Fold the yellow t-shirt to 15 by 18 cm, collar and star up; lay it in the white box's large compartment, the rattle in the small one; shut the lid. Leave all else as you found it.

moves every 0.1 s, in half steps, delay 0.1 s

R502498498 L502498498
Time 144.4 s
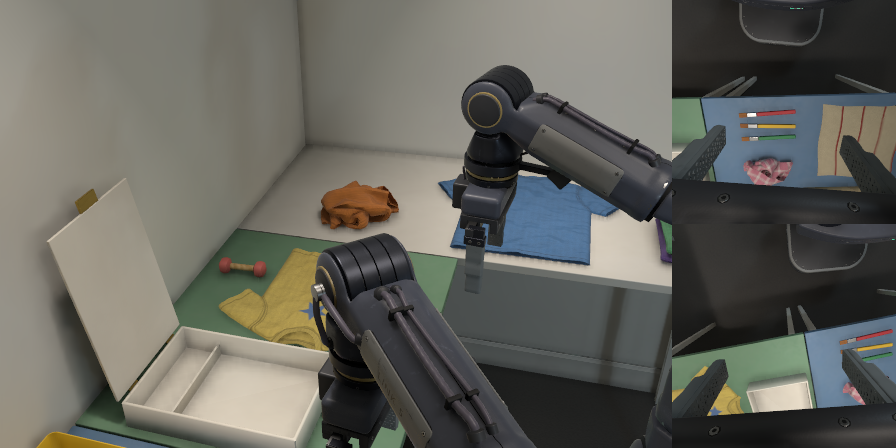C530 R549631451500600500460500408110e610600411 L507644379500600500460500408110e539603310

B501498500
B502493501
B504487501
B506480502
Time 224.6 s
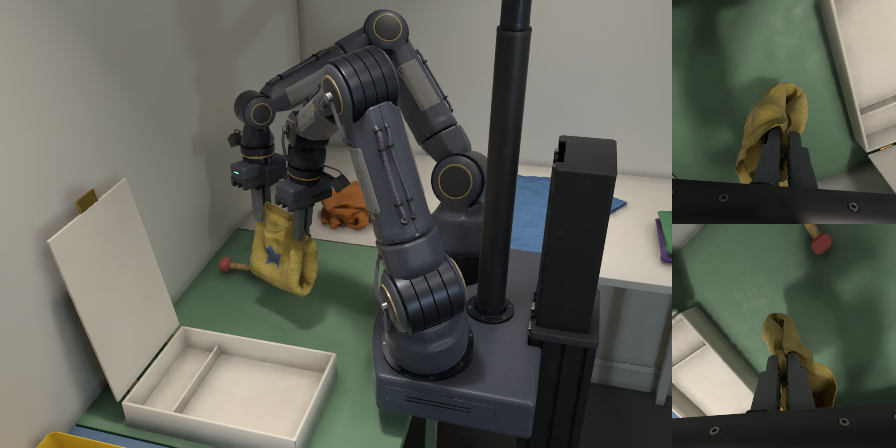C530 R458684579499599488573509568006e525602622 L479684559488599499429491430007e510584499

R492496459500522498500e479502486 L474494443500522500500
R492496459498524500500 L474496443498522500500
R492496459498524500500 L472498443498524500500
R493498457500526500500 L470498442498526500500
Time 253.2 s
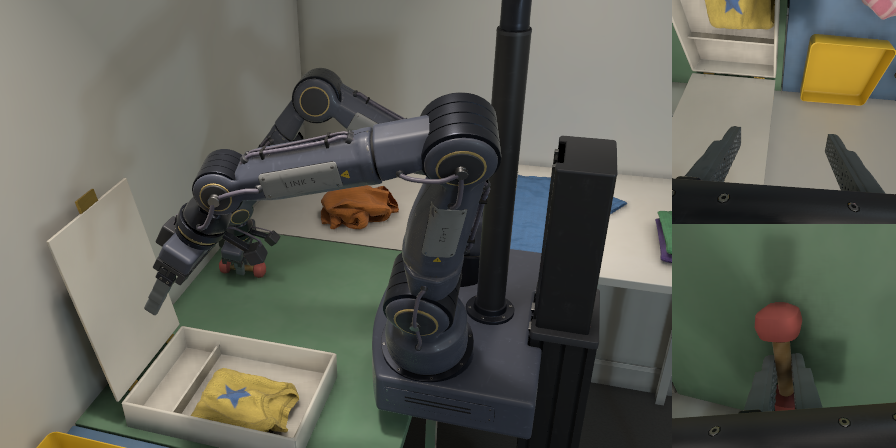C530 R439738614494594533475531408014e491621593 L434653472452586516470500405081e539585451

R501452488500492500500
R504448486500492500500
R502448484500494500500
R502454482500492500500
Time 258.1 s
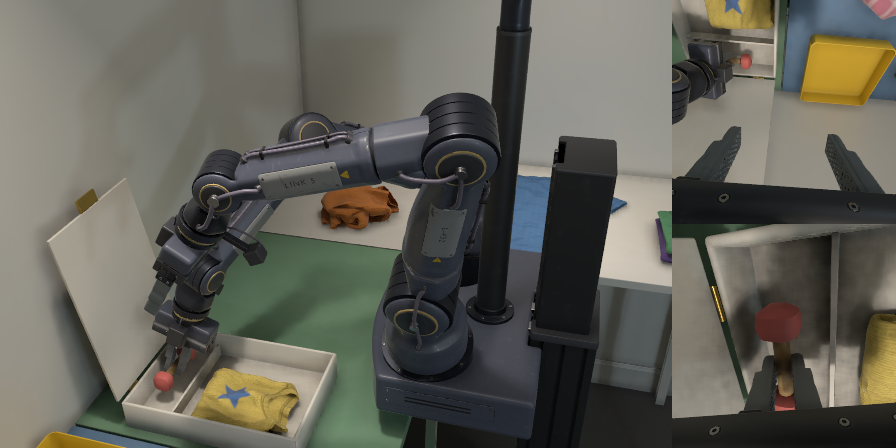C530 R417730516466594496590531469014e486632563 L434653472452586516470500405081e538585451

R502514500
R502512502
R502510502
R502508502
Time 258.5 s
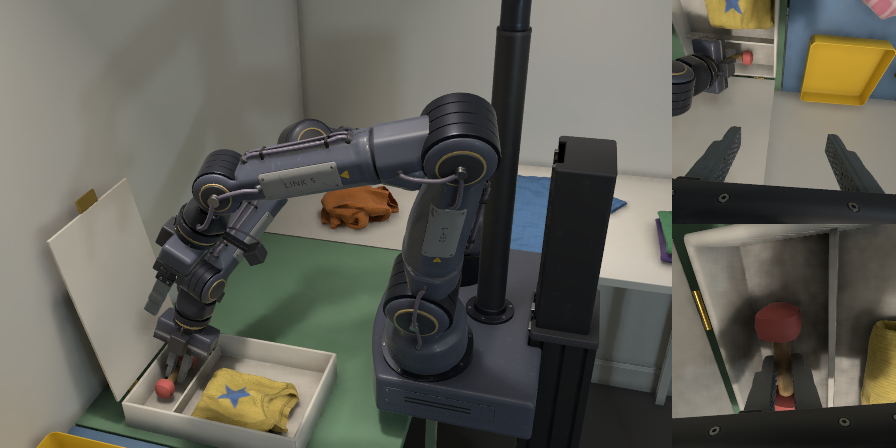C530 R417734516466594496590531469014e485635562 L434653472452586516470500405081e539585451

R502506500
R502504500
hold
hold
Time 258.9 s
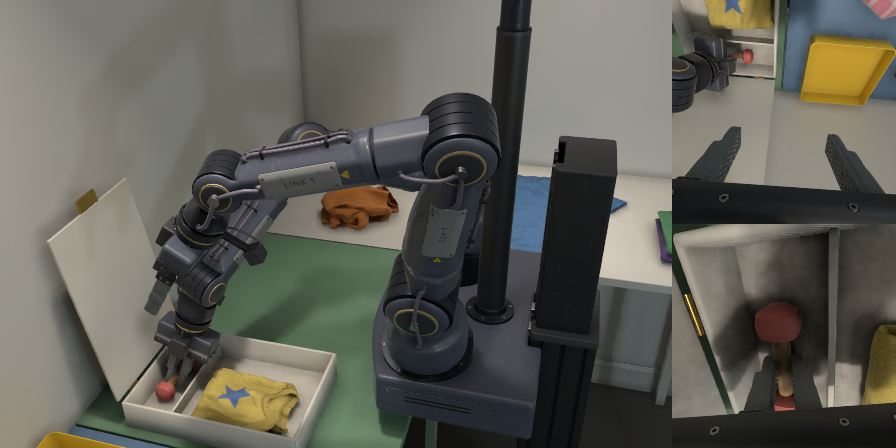C530 R417736516466594496590531469014e485636561 L434653472452586516470500405081e539585451

R502500502
R502502502500500500511
hold
hold
hold
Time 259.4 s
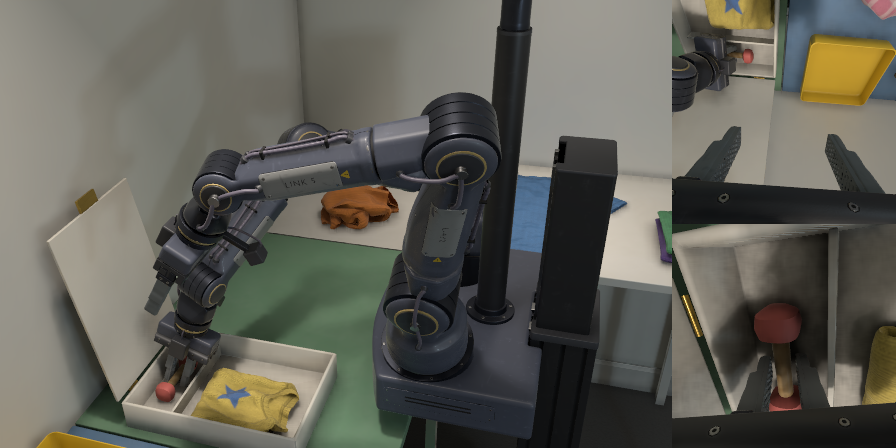C530 R417737516466594496590531469025e485636561 L434653472452586516470500405081e538585451

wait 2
R502496500
R504492500
R504486500
R506480501
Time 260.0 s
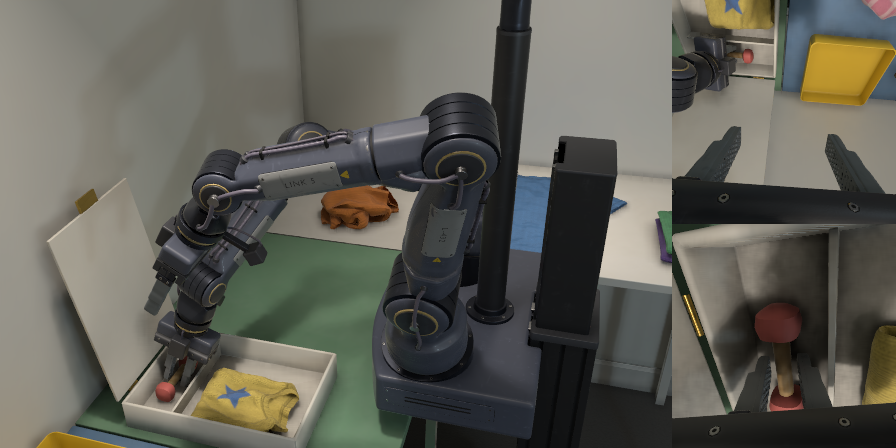C530 R417736516466594496590531469025e485636561 L434653472452586516470500405081e539585451

R508474499500500500505
R508466501
R510460503500500500510
R511452505
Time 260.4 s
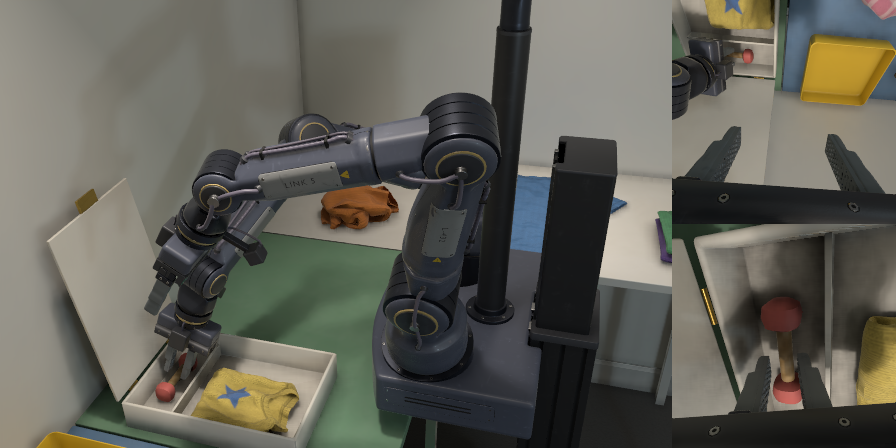C530 R418730516466594496590531469025e486632562 L434653472452586516470500405081e539585451

R516446504500500500515
R515442506
R519444508500500498510
R524442517501500494500e515466532
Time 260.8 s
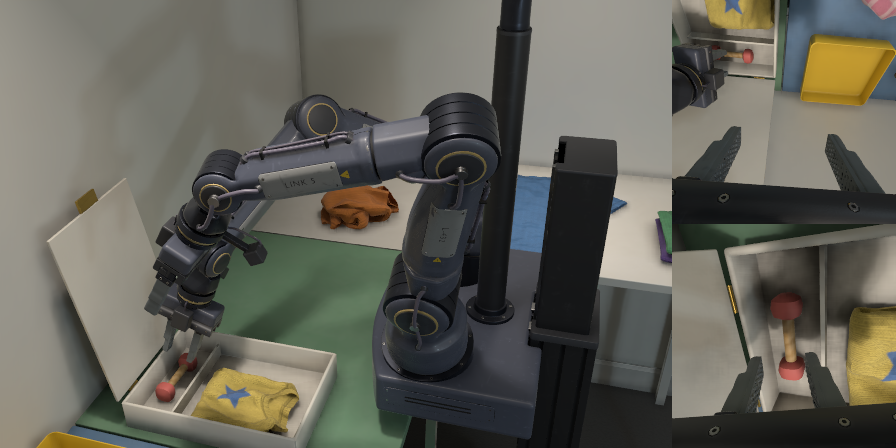C530 R421719517466594496590531469047e489624565 L434653472452586516470500405081e538585451

R531444528501500490510
R542442543501500488500
R551440552502500486510
R556442562502500486500
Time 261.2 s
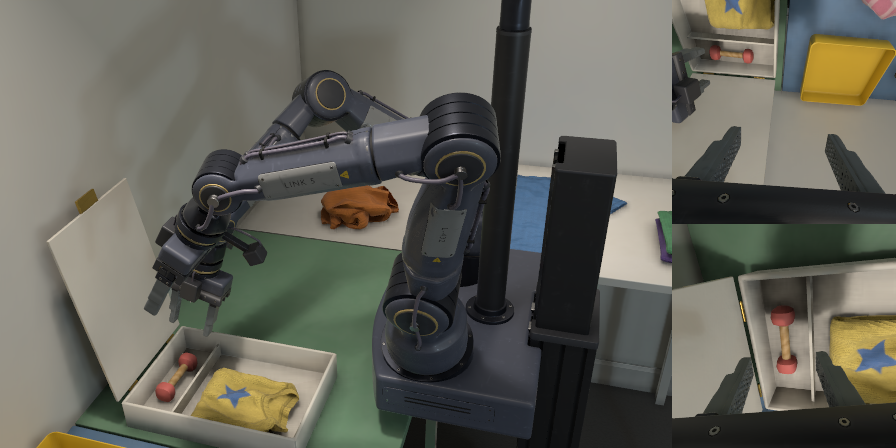C530 R428707523473596497592525470067e493616572 L434653472452586516470500405081e538585451

R559446565499500488510
R557454567501500488500
R555460564502500486506
R552468562501500488500
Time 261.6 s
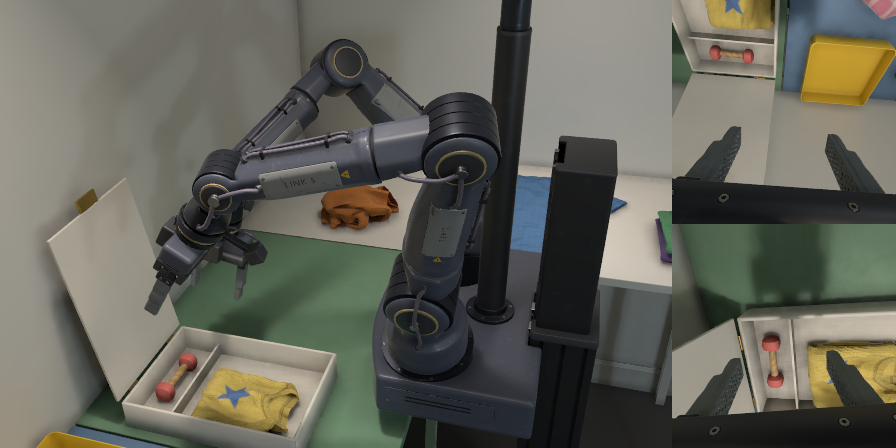C530 R440696536482598497594517470085e502605585 L434653472452586516470500405081e538585451

R550474560501500490506
R550476560501500490500
R550478562501500490506
R549480564503500490500
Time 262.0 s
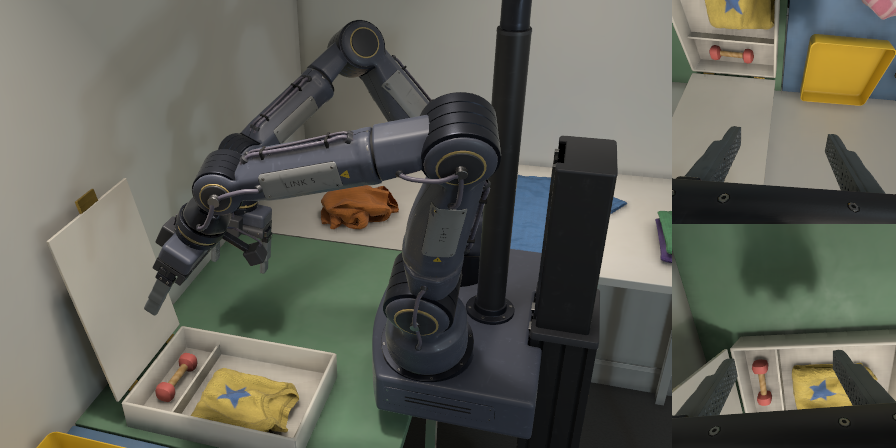C530 R451690549489599498595510470097e510599595 L434653472452586516470500405081e538585451

R550482562503500492506
R544484555501500492500
R539486550501500490506
R532488542501500490500
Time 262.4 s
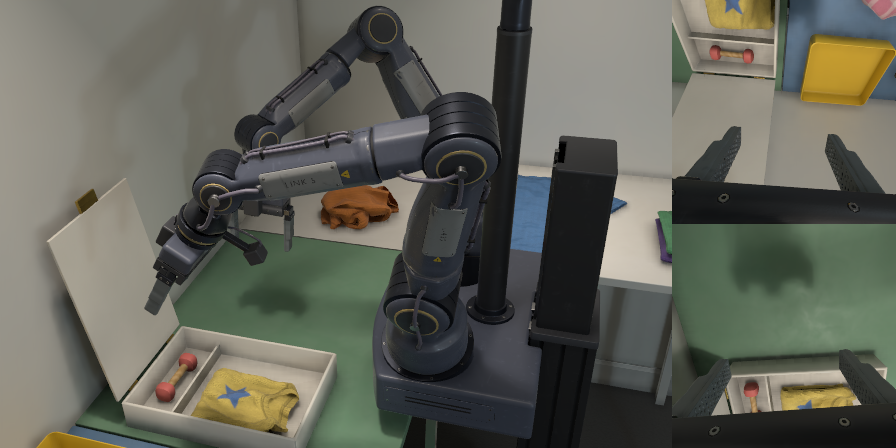C530 R460687561495600499595504470109e519595603 L434653472452586516470500405081e538585451

R527490531501500492500
R516494518
R507498507502500498500
hold
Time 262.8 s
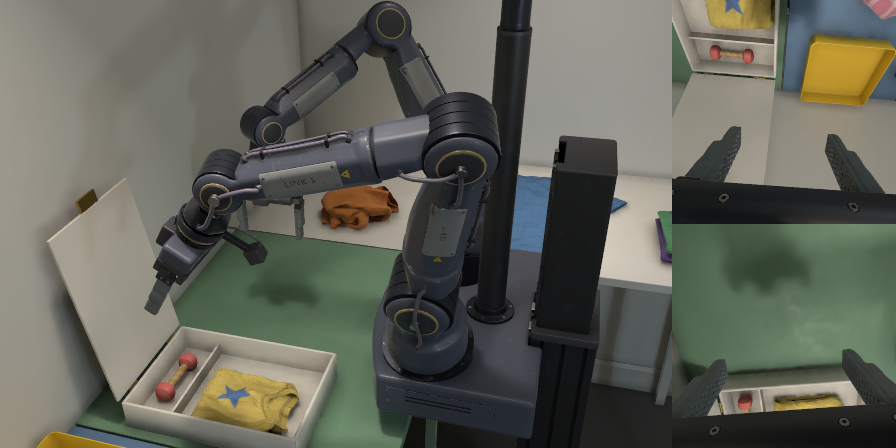C530 R464686567500600499595500470110e524594606 L434653472452586516470500405081e538585451

hold
L502498500
L500498500 B499500500
L498498502 B498500500
L496498504 B496500500
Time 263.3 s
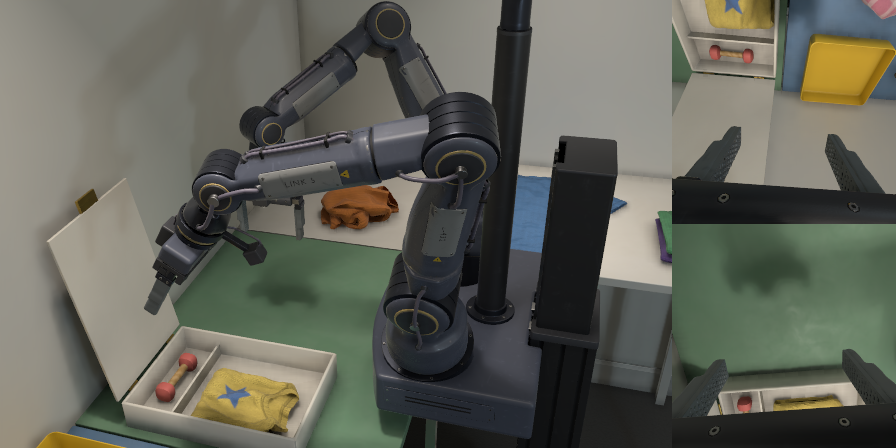C530 R464686567500600500596500470110e524594606 L434653472452586516470500405081e538585451

L491498505 B494500500
L487498507 B492500500
L483498506 B490500500
L481498506 B489500500
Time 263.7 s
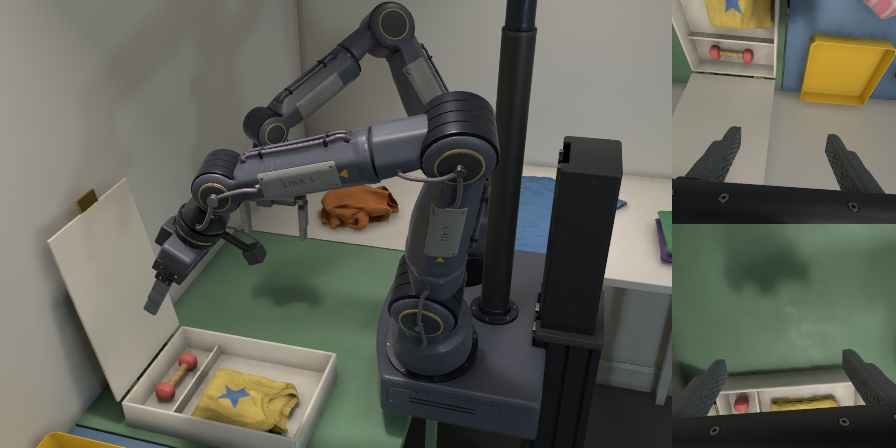C530 R467686566500600500596500470110e526594605 L434653472452586516470500405081e538585451

L479498508 B488500500
L477498510 B487500500
L475498509 B485500500
L473498509 B484500500
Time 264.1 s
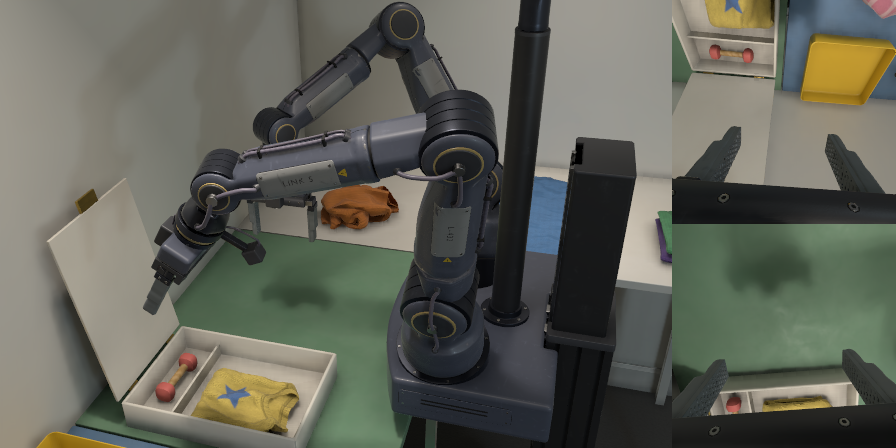C530 R471686565500600500596500470110e531594604 L434653472452586516470500405081e538584451

L473498509500500500500 B484500500
L473498511 B484500500
L470498513 B484500500
L471498511 B483500500
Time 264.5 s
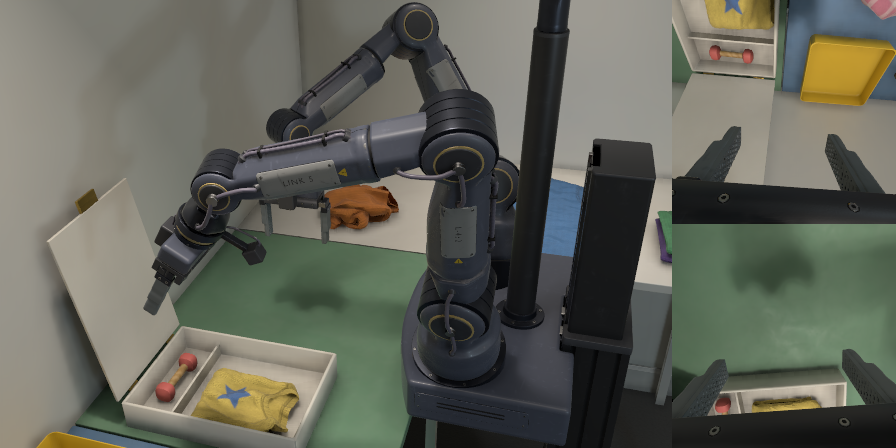C530 R478686562500600500596500470110e537594601 L434653472452587515470500405081e538584451

L473498509 B483500500
L473498509 B484500500
L471498511 B484500500
L473498509 B485500500
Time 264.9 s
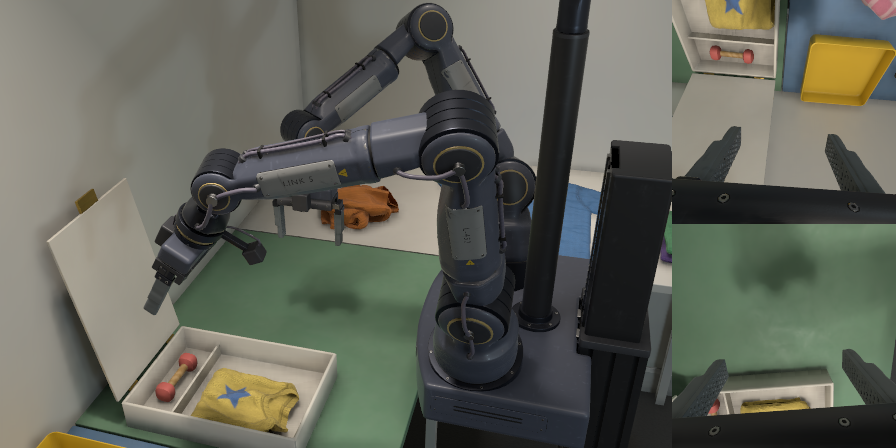C530 R485686560500600500595500470110e544594599 L434653472452587516470501405081e538584450

L477498510 B486500500
L479498508 B487500500
L481498508 B489500500
L483498506 B490500500
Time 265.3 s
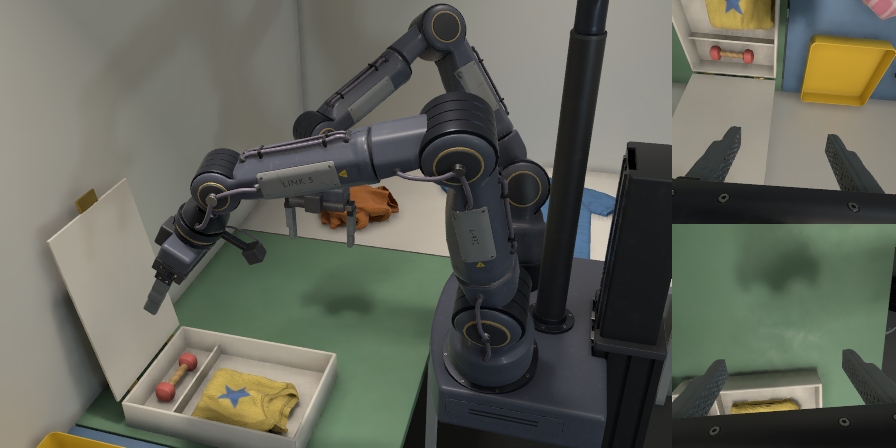C530 R491686559500600500596500470110e550594598 L434653472452587516470500405081e538585451

L485498506 B491500500
L489500505 B493500500
L494498503 B495500500
L494498501 B497500500
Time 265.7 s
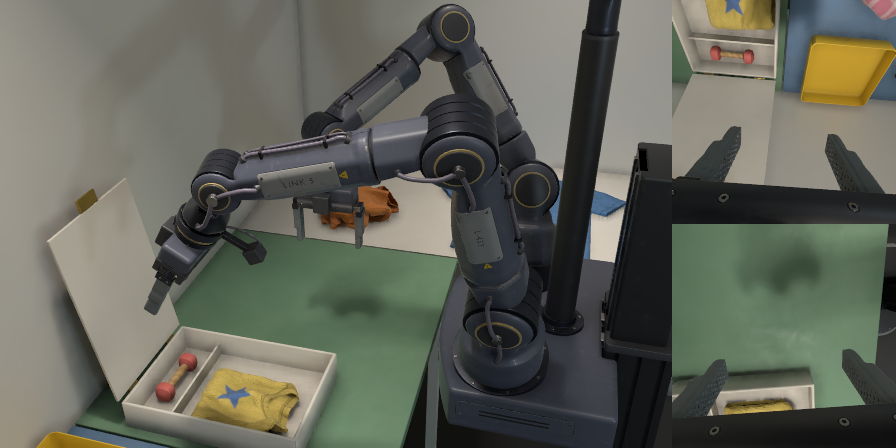C530 R494686557500600500595500470110e553594596 L434653472452586516470501405081e538585451

hold
L502498500
hold
hold
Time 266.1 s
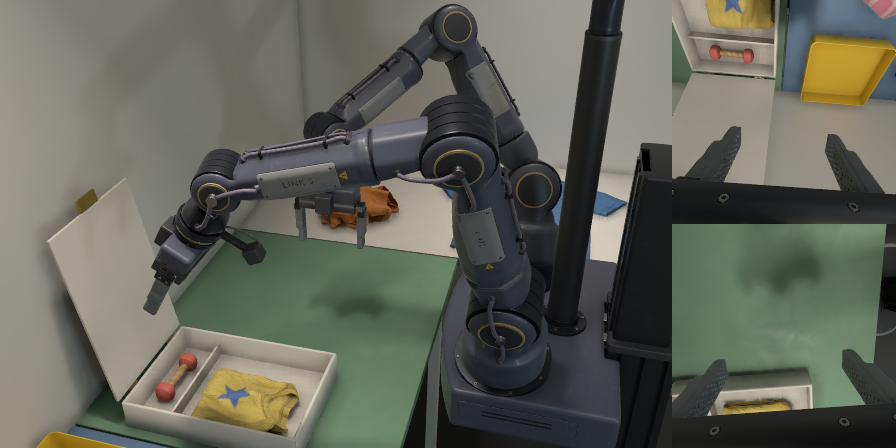C530 R495686557500600500595500470110e554594596 L434653472452586516470500405081e538586451

L494490515502500504500
L484482533501500506500
L475474548501500508500
L470470553503500508500
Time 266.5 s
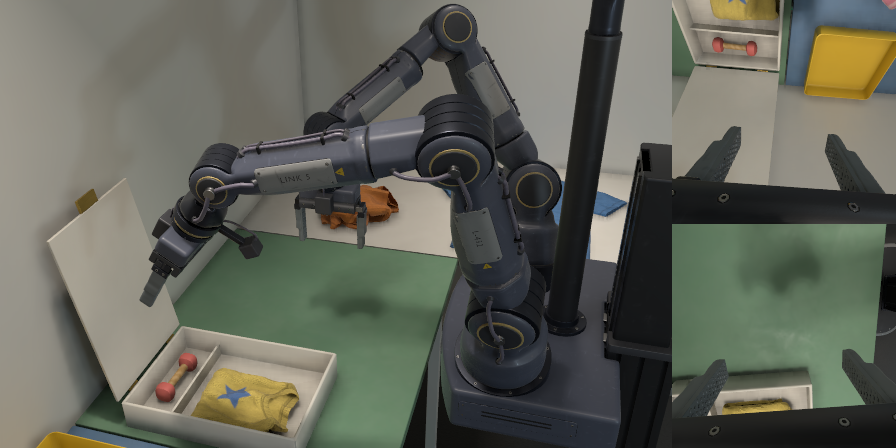C530 R495686557500600500595500470110e554594596 L431651476450585516470500405081e537586451

L467468559503500510500
L465466563503500510500
L462462568503500508500
L462462568503500508500
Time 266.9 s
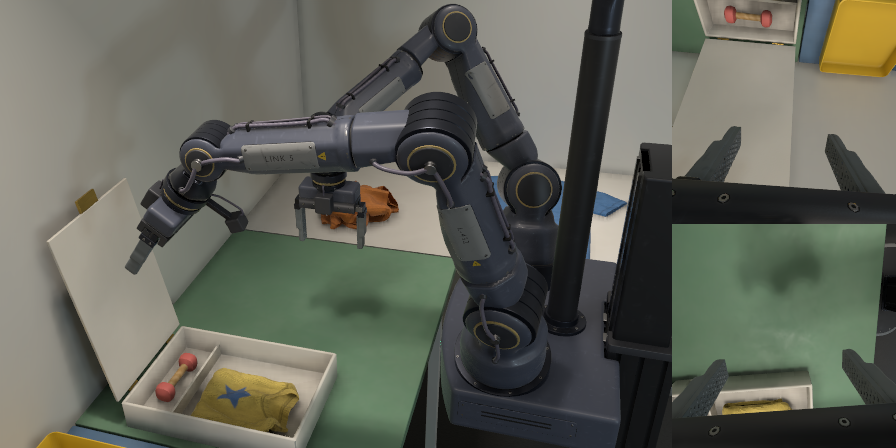C530 R495686557500600500596500470110e554594596 L424644489444581518470500405081e532586456

L462462568503500510500
L462462568503500510500
L463464564503500508500
L465466563501500508500
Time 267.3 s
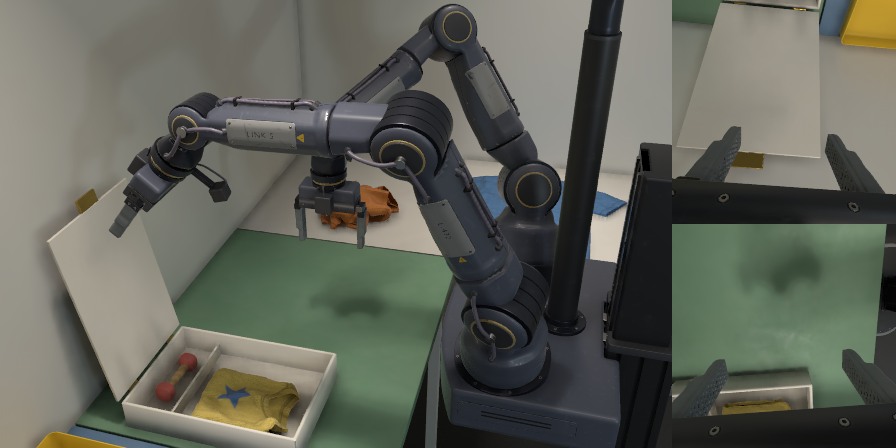C530 R495686557500600500596500470110e554594596 L415637503439577519470501405081e525588463

L468470555501500510500
L472472551503500510500
L478476540503500508500
L482480532503500508500
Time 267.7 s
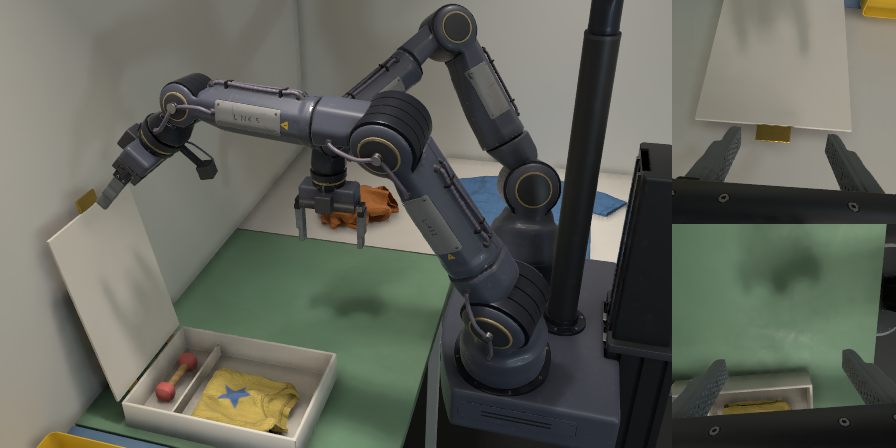C530 R495686557500600500596500470110e554594596 L408631515435573520470500405081e519591471

L492488517
hold
hold
hold
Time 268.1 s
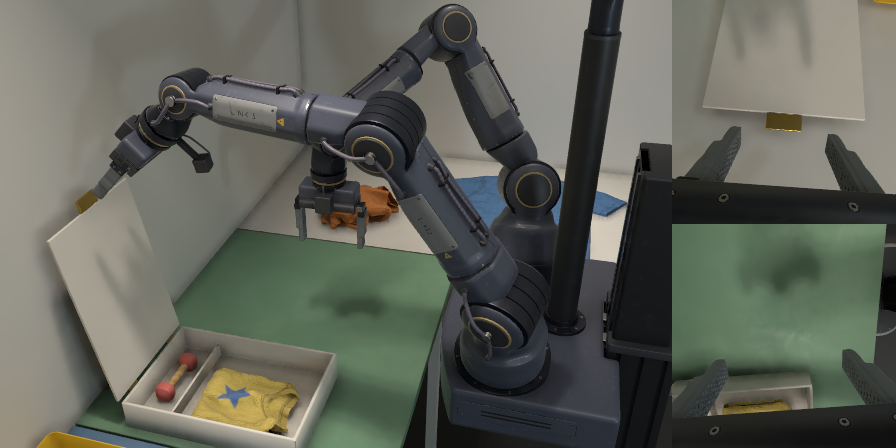C530 R495686557500600500596500470110e554594596 L406629518433571521470500405081e518592474

L502498500
hold
L496502502500500500495
L483510506
L469518511500500500491
L459522512
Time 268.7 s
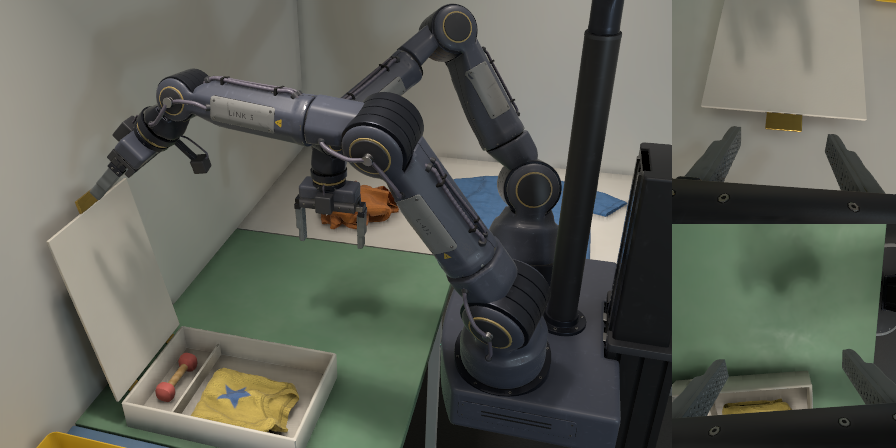C530 R495686557500600500595500470110e554594596 L404630518433571521470500405081e516593475

L460522512500500502491
L467520510
L475518509
L481516506
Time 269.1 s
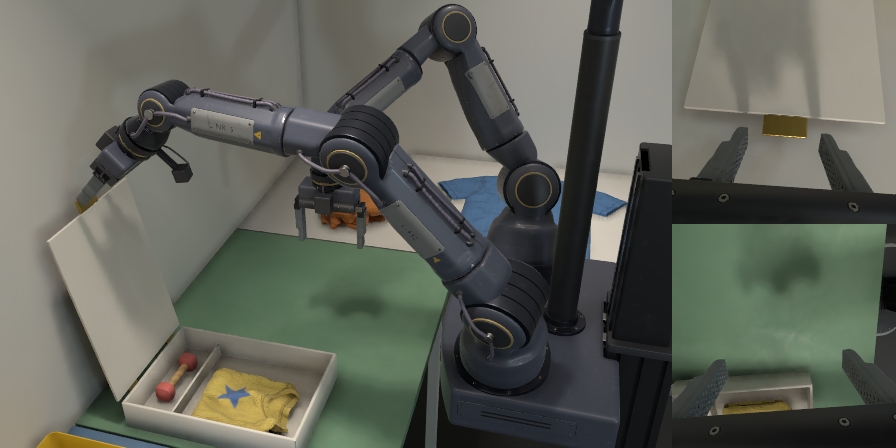C530 R495686557500600500595500470110e554594596 L396635521433571521470500405068e508599479

L487512505
L490510503
L492510503500500500496
L494508503
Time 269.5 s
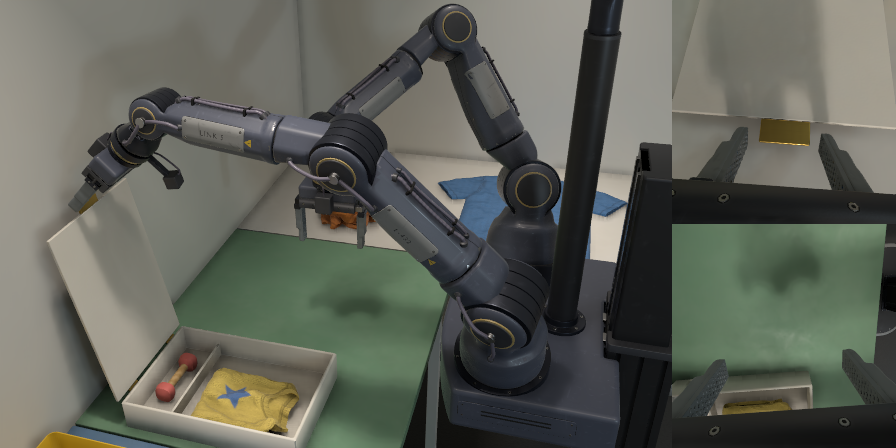C530 R495686557500600500596500470110e554594596 L392638522432571521470500405068e505603481

L498504502
hold
hold
hold
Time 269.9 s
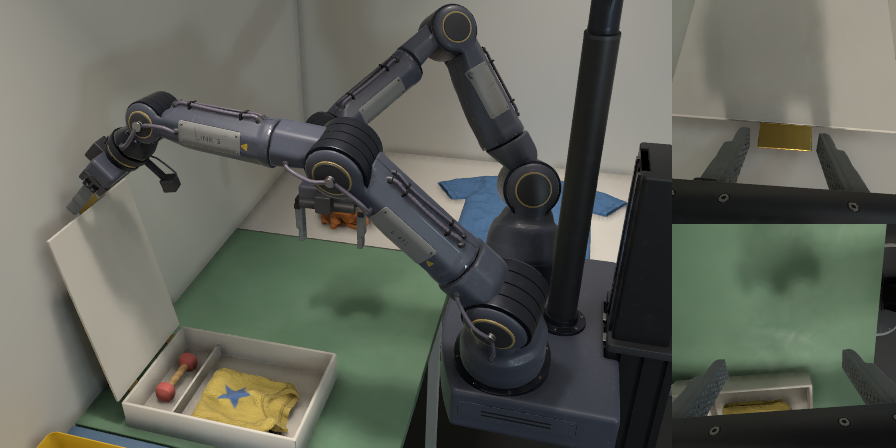C530 R495686557500600500596500470110e554594596 L391640523433571521470500405064e504604482

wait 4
L504498498
hold
hold
hold
L502500500500500500496
L500500500
hold
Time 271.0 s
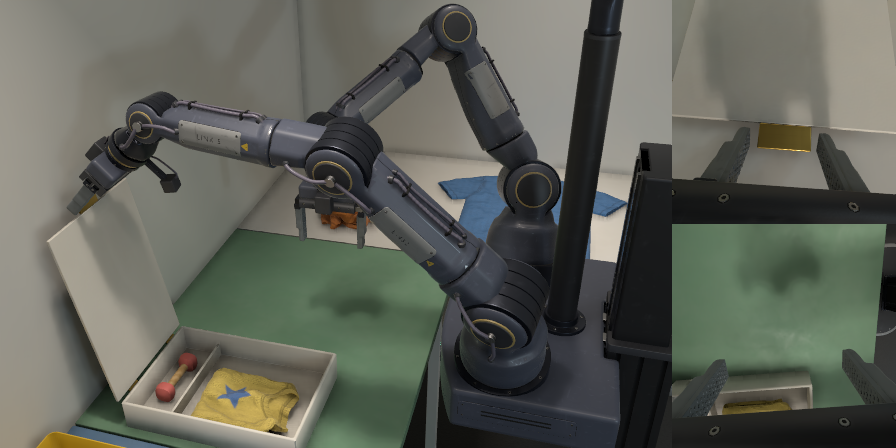C530 R495686557500600500595500470110e554594596 L391640523433571521470500405064e504604482

hold
L504498500500500500496
hold
L502498500500500500496
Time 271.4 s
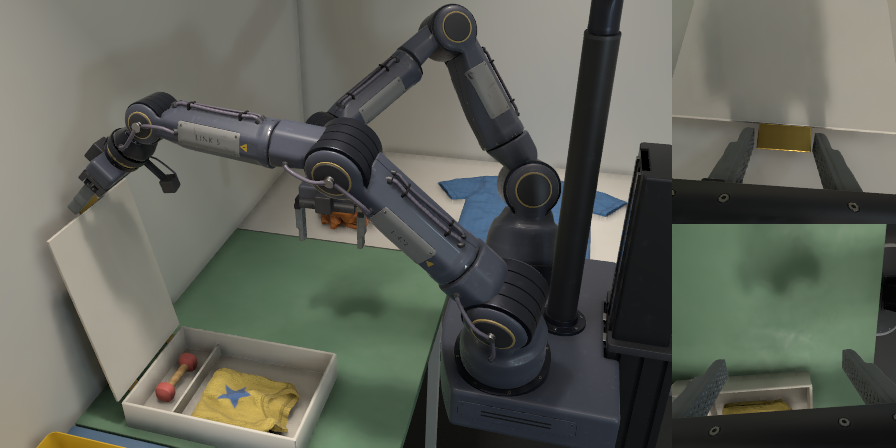C530 R495686557500600500595500470110e554594596 L391640523433571521470500405056e503604482

hold
L502500500500500500496
L504498498
L504498498500500502496
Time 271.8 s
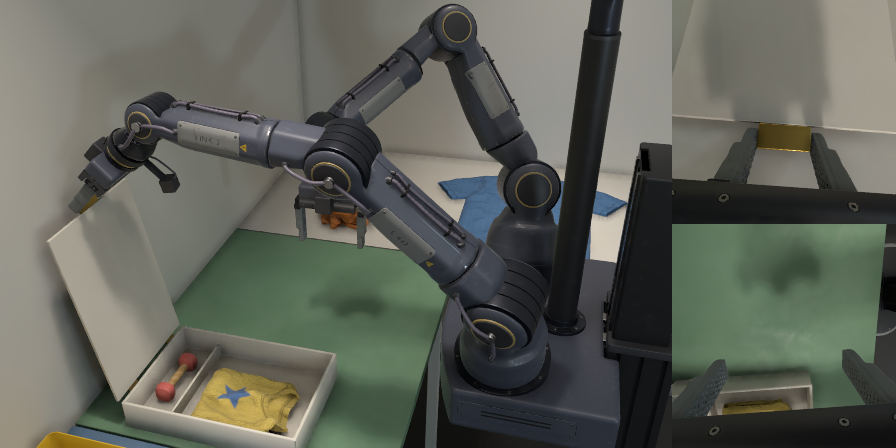C530 R495686557500600500595500470110e554594596 L390640523433571521470500405050e503604482

hold
L502498500500500500500
hold
hold
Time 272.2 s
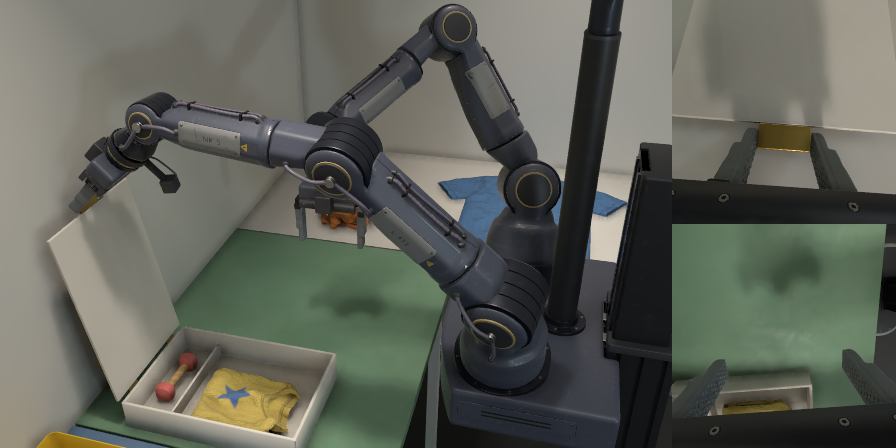C530 R495686557500600500595500470110e554594596 L390640523433571521470500405050e503604482

hold
L510498497
L519496496
L527496493
L533494492
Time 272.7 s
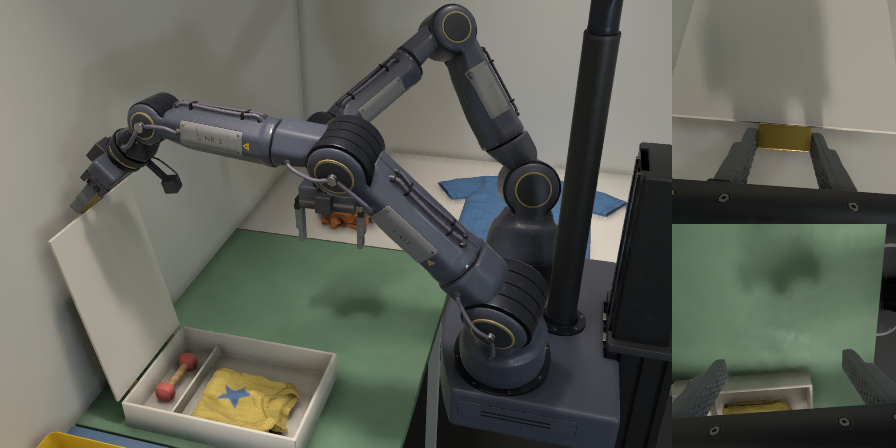C530 R495686557500600500596500470110e554594596 L392640522432570521470500404050e505603481

L540494488
L544496487
L546496487498500498500
L550498485498500496500
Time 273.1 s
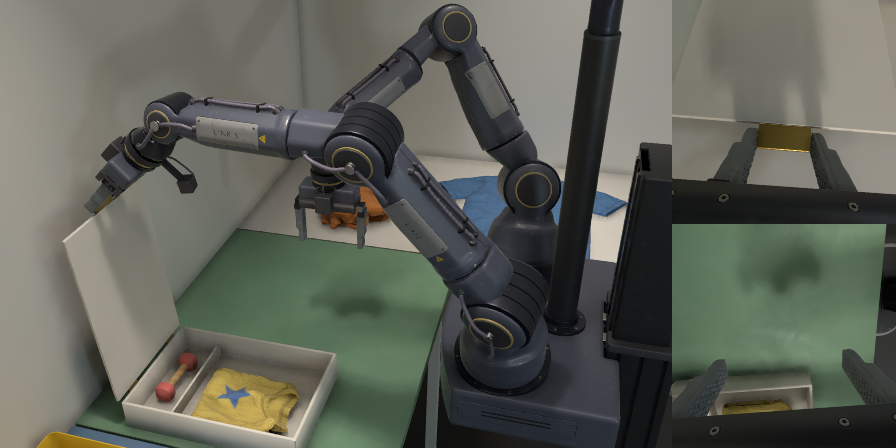C530 R495686557500600500596500470110e554594596 L399639520432570521470500404050e512596477

L554500484
L558500482
L558502482
L556504484498500496500
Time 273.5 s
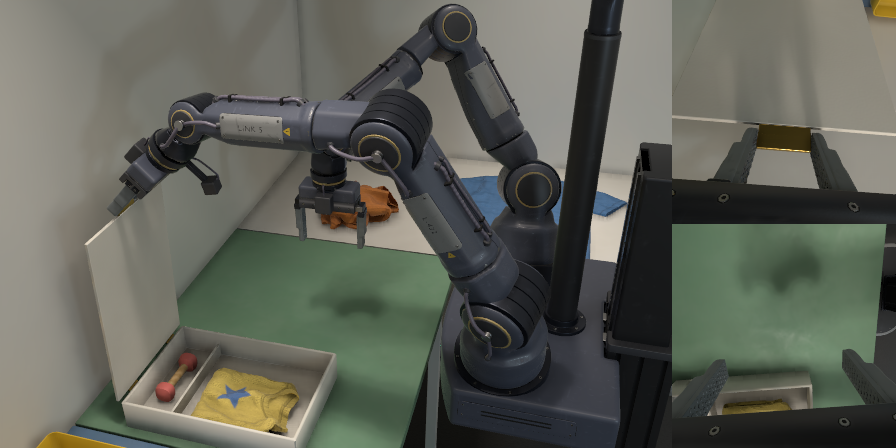C530 R495686557500600500595500470110e554594596 L410639516433571521471500404050e521590471

L556506484499500494500
L556508484
L558510482498500496500
L556512484499500494500
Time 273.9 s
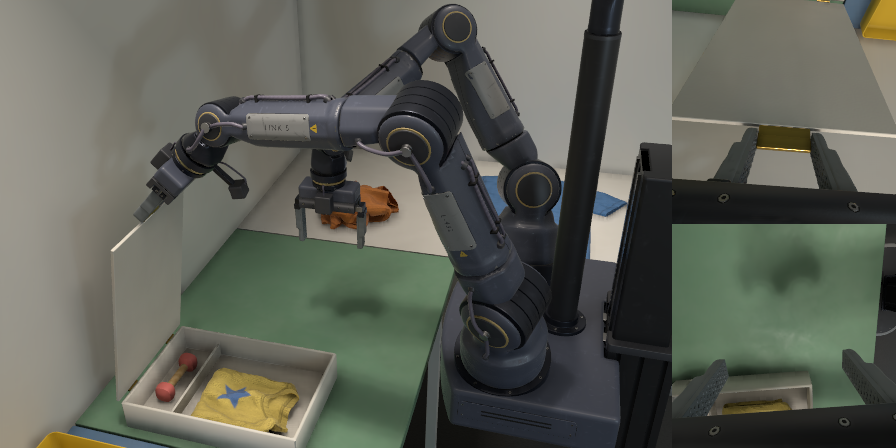C530 R495686557500600500595500470110e554594596 L422640513434573520471500404050e530586466

L550512485
L548514485498500496500
L548514485498502496500
L541514488499500494500
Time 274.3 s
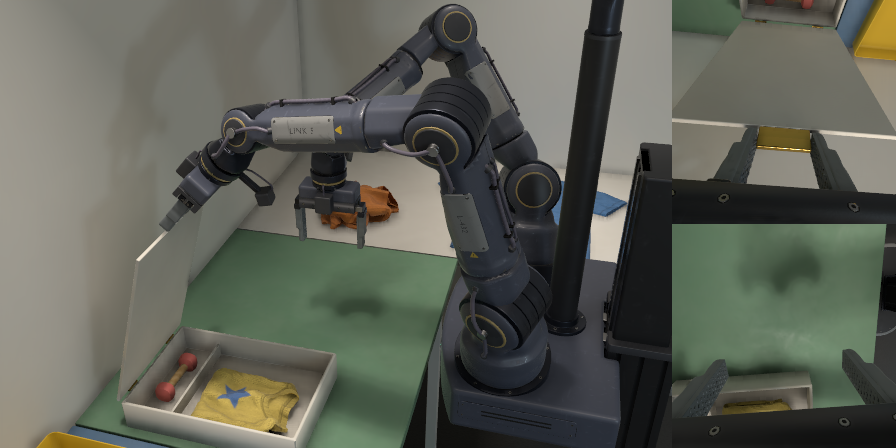C530 R495686557500600500595500470110e554594596 L432643510436575520471500404050e537584461

L525508493
hold
hold
hold
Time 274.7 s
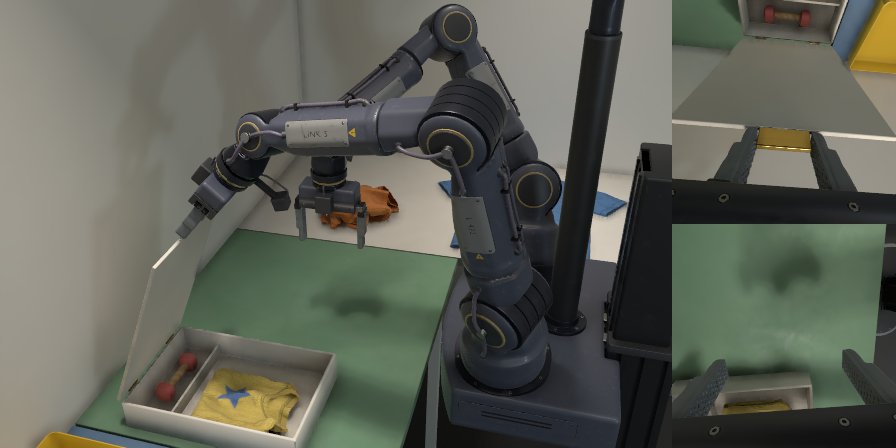C530 R495686557500600500595500470110e554594596 L438645508438576519470500404050e540583458

L512504497
L525508493498500498500
L535514490498500496500
L538516488499500494500
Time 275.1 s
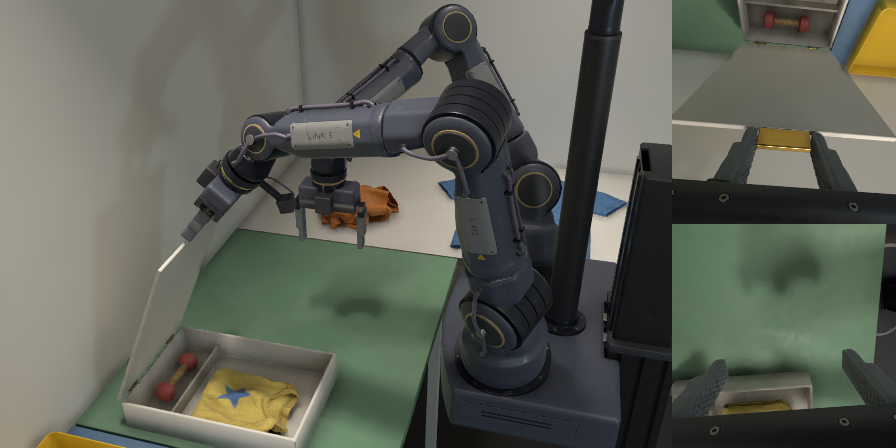C530 R495686557500600500596500470110e554594596 L441647507439577519470500404050e542583457

L544522487499500494500
L550526485499500494500
L552530486499500494500
L554534484497500492500
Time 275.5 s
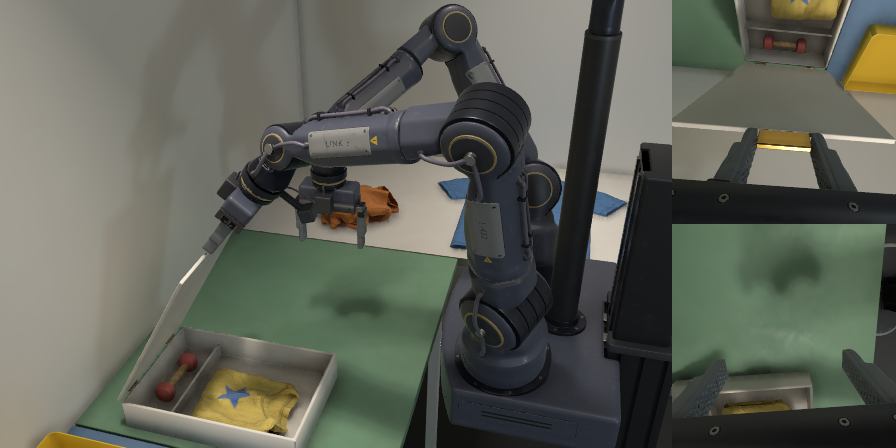C530 R495686557500600500596500470110e554594596 L450652504442579518470500404050e546583453

L552536486497500492500
L552540486497500492500
L550542485497500492500
L548542485497500490500
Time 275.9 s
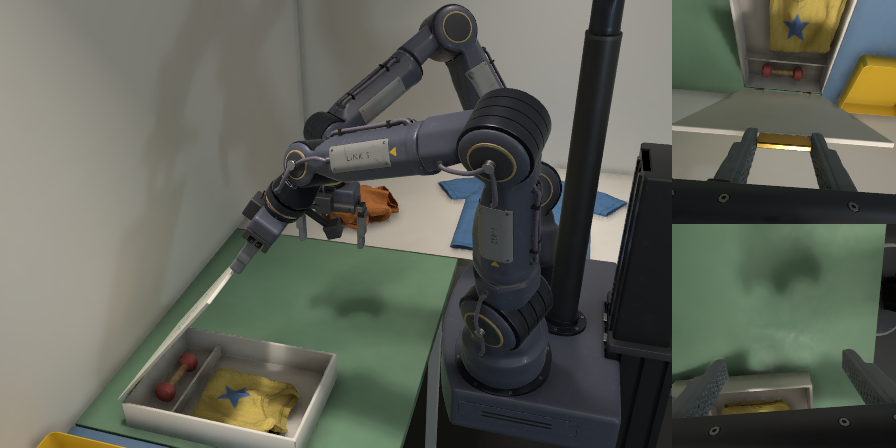C530 R495686557500600500596500470110e554594596 L461660501446583517470500404050e551583448

L546544487497500490500
L546546487497500492500
L544550487497500492500
L541550488497500490500
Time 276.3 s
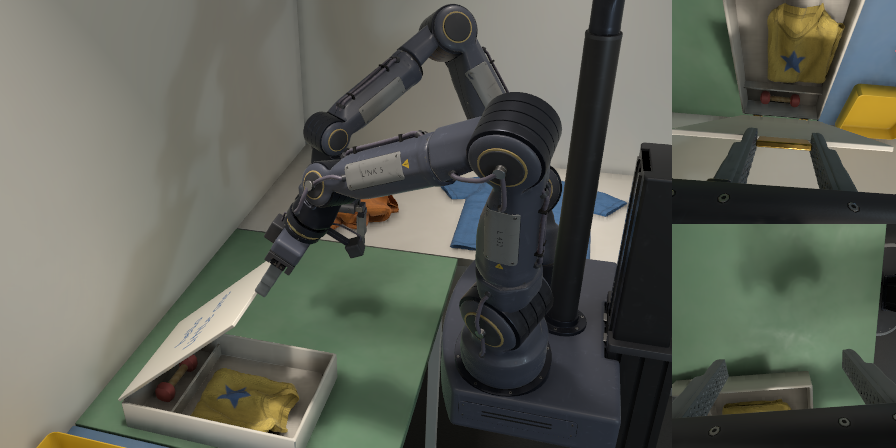C530 R495686557500600500595500470110e554594596 L470670498451586515470500404050e554584446

L540552488497500488500
L537554490497500488500
L535556490497500488500
L535556492497500490500
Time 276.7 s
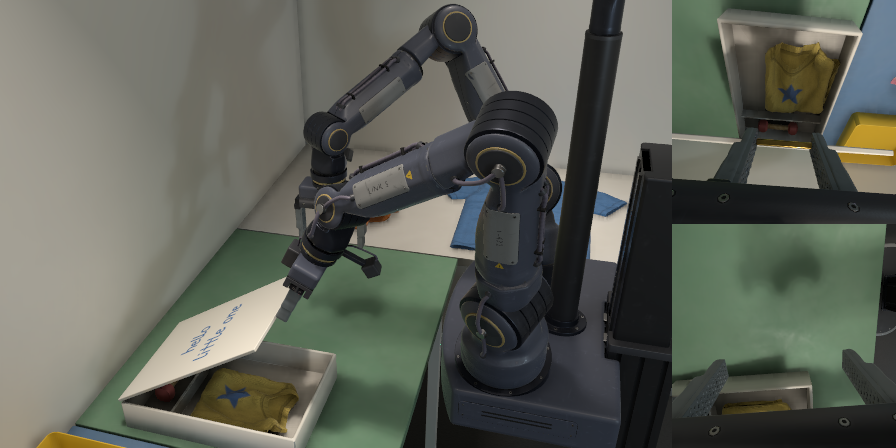C530 R495686557500600500595500470110e554594596 L478681495459590513470500405050e553584446

L531554491497500490500
L531558491497500488500
L527554493497500490500
L525552495497500490500
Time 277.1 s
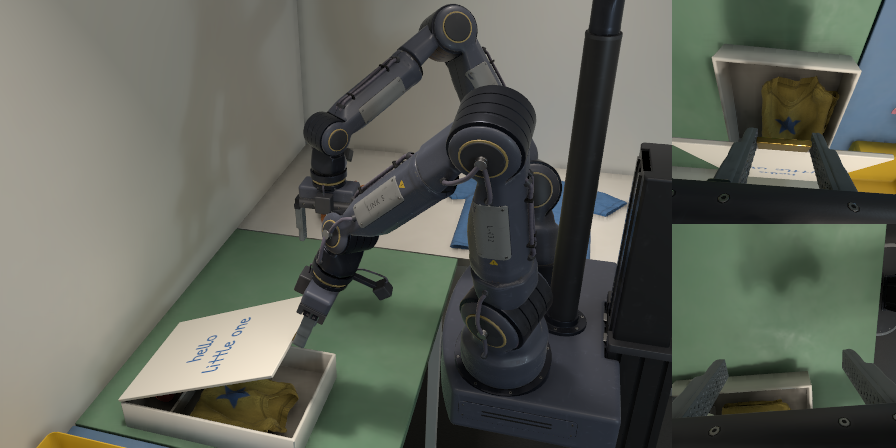C530 R495686557500600500595500470110e554594596 L484693493465593511470500404050e548583451

L523554494497500490500
L521552496497500490500
L519552496497500492500
L514548498499500492500
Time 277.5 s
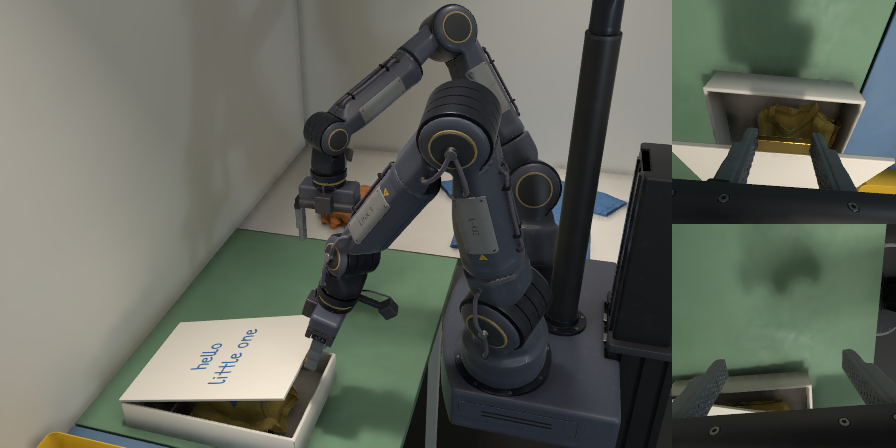C530 R495686557500600500595500470110e554594596 L488705492472595509470500404050e539584458

L512544497499500492500
L510542497499500494500
L510538499498500496500
L508536499498500496500
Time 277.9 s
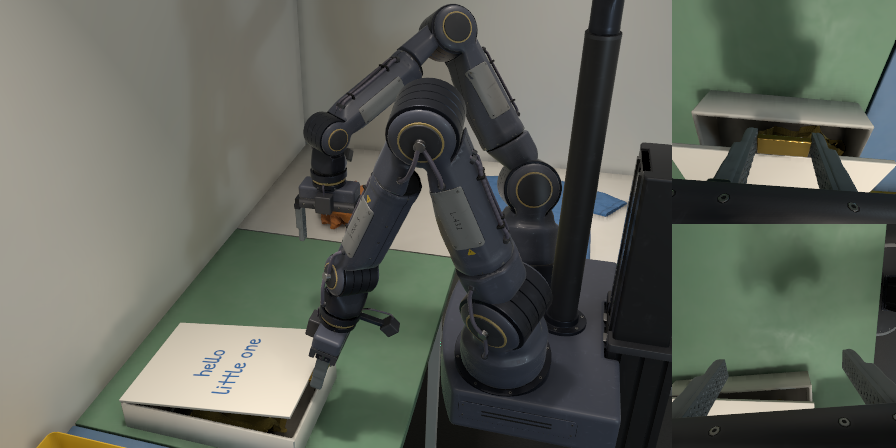C530 R495686557500600500595500470110e554594596 L490715491476597508470500405050e530586467

L508532501498500496500
L506528501
L506524501498500496500
L504524498
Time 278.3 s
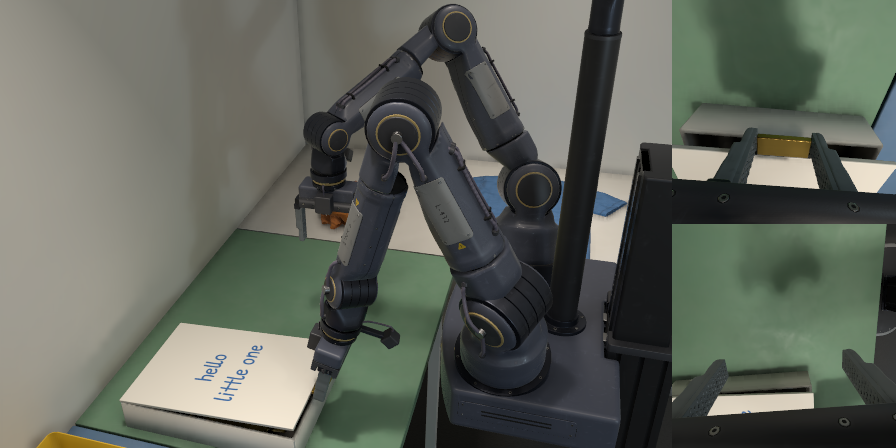C530 R495686557500600500596500470110e554594596 L491721491478597507470500404050e524589477

L504520498
L504518498500500498500
L504514500
L504512500498500498500
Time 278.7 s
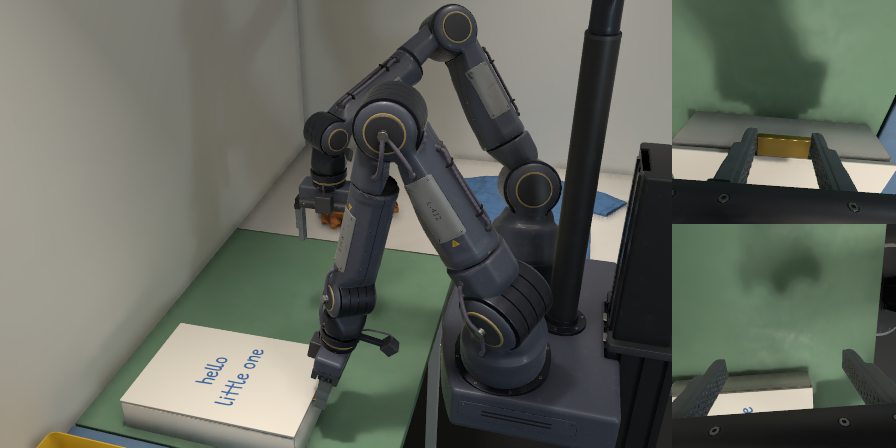C530 R495686557500600500595500470110e554594596 L491726491479598507470500404050e520592483

hold
L504504500500500498500
hold
hold
